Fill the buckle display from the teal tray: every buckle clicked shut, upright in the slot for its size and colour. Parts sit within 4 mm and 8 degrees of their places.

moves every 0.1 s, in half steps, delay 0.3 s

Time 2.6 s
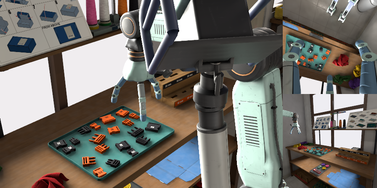C527 R495636492499600500423500436142t500418647i571541647m429541647e558573431

hold
B500499500
B502497501
B504494501
B505491502
B507487502
B509484503
B510482503
B512479504
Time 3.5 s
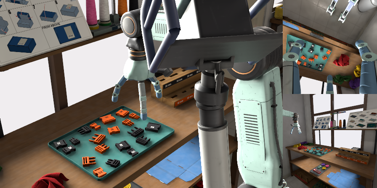C527 R495636494499600500423500436142t500418647i571541647m429541647e559573434

B514477504
B515474504
B516471505
B517470506
B518468506
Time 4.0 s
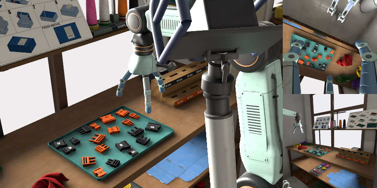C527 R499636505499600500424500435142t500418647i571541647m429541647e563573445

B519466506
B520465506
B521463506
B522462507
B522462507
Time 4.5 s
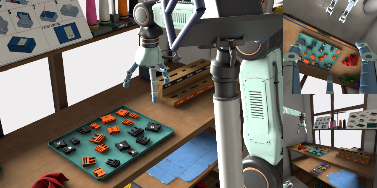C527 R504636522499600500425500434142t500418647i571541647m429541647e570573463

B522462507
B522462507
B522461507
B522461507
B522462507
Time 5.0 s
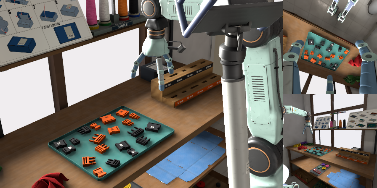C527 R510636542499600500427500432142t500418647i571541647m429541647e577573486

B522463507
B521463506
B520465506
B519467506
B518468506
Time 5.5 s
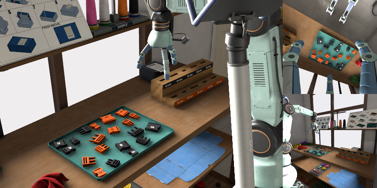C527 R515636564499600500429500430142t500418647i571541647m429541647e584573509

B517470505
B516472505
B515474505
B514476504
B512479503
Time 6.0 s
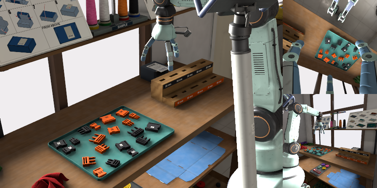C527 R520636582499600500430500428142t500418647i571541647m429541647e589573529

B510482503
B508485503
B507488503
B505491502
B504494501
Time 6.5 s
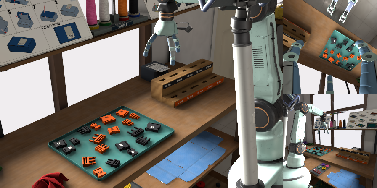C527 R523636595499600500431500427142t500418647i571541647m429541647e593573543

B502497500
hold
hold
hold
hold
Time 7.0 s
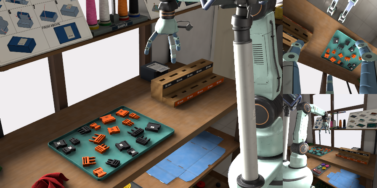C527 R523636600499600500432499427142t500418647i571541647m429541647e594573548

R499502498t500501500i499500500m501500500
R493510492t500512500i490494500m510494500
R485522486
R471542473t500510499i491495499m509495499
R457560460t500507499i491495499m509495499
R449570451t500506500i490495500m510495500
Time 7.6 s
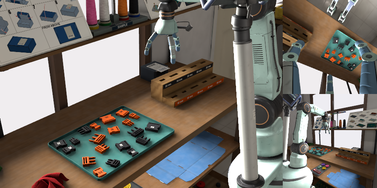C527 R523637599499600500432500427140t500422647i567539647m433539647e594573547

R444576448t500505500i490494500m510494500
R442578447t500506500i489494500m511494500
R442578447t500507500i490494500m510494500
R444578445t500508500i490494500m510494500
R442576447502500499500t500509500i490494500m510494500
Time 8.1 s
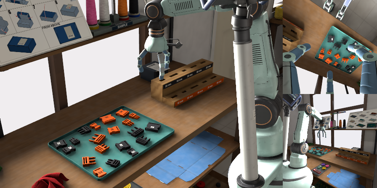C527 R513651589500600500432500427108t500436647i553531647m447531647e588574550

R441576445508506488500t500509500i496497500m504497500
R441576445516512475500t500509500i496497500m504497500
R438578445523516466500t500511500i496498500m504498500
R437580444528518459500t500503500i494497499m506497499
R440582447531518459500t500514497i479488494m521488494
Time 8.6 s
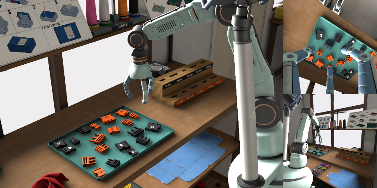C527 R497672574502600502431503427077t500448646i537522647m463522647e572580552

R442582450531518462500t500504499i496498499m504498499
R449580454531516465500t500515497i487493496m513493496
R458574462528514468500t500497502i510506503m490506503
R476556476524510473500
R488534489518508481500
